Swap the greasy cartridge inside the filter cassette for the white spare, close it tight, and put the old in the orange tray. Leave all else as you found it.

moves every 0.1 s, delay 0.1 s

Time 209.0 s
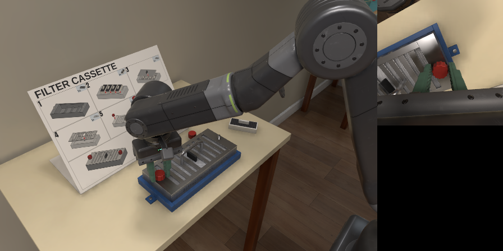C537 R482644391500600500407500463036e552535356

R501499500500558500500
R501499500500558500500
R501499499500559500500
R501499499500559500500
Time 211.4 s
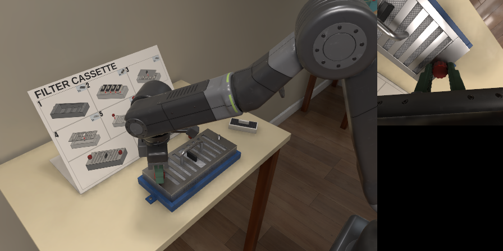C537 R482644391500600500508500400026e551535356

hold
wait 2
R502500500500476500500
R502499500500452500500
R502499500500443500500
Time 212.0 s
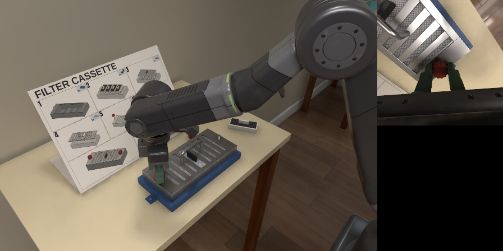C537 R482644391500600500522500402026e551535356

R501499500500442500500
R501499500500442500500
R501499500500442500500
R501499500500442500500
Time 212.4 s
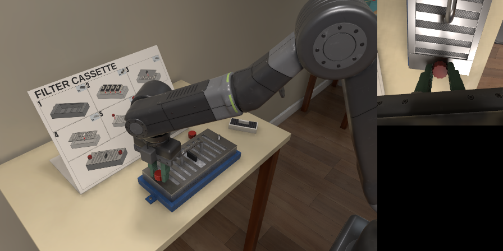C537 R482644391500600500584500445026e551535356

R501499500500441500500
R501499500500441500500
R501499500500442500500
R501499500500442500500
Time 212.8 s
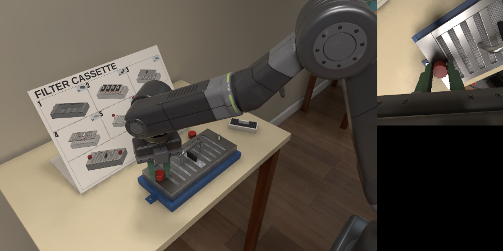C537 R482644391500600500595500532026e551535356

R501499500500442500500
R501499500500442500500
R501499500500441500500
R501499500500441500500
